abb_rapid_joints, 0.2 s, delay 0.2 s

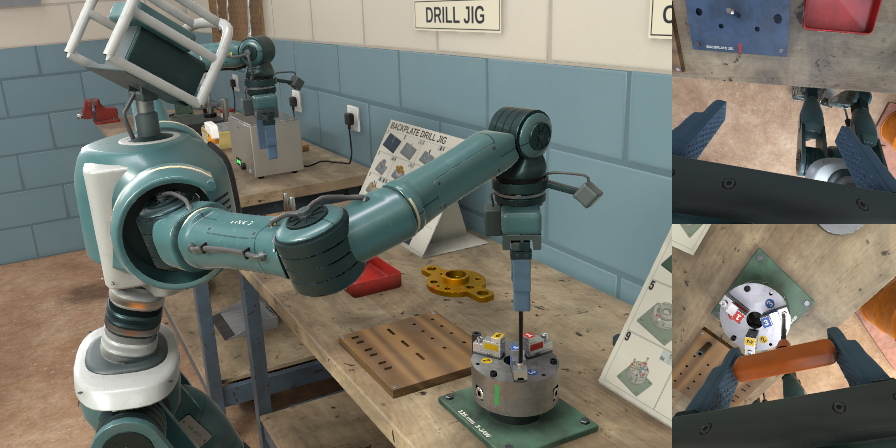R joints 103 64 -86 81 -86 106 -136, 481 -426 236, 1 0 -100, -44 -90 -1, 83. L joints 16 123 13 127 -47 93 -143, 269 318 312, 0 0 -100, 0 -100 0, 110. Torso joints 395. Base. Camera 48 -1234 628, 22 93 -31, 97 -25 -7
T_ROB_R: MoveAbsJ [103.1,63.9,-86.0,81.5,-86.4,105.7,-135.8], vmax, fine, tool0;
T_ROB_R: g_MoveTo 83.3;
T_ROB_L: MoveAbsJ [15.7,122.6,13.5,126.7,-46.6,92.9,-142.6], vmax, fine, tool0;
T_ROB_L: g_MoveTo 110.0;
Set_torso [395.4];
Set_base [0.0,0.0,0.0];

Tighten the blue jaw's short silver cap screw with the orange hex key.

T_ROB_R: MoveAbsJ [103.5,63.7,-85.8,81.2,-86.3,106.5,-135.7], vmax, fine, tool0;
T_ROB_R: g_MoveTo 73.4;
T_ROB_L: MoveAbsJ [15.9,122.5,13.4,126.7,-46.5,93.0,-142.6], vmax, fine, tool0;
Set_base [0.0,0.1,0.0];
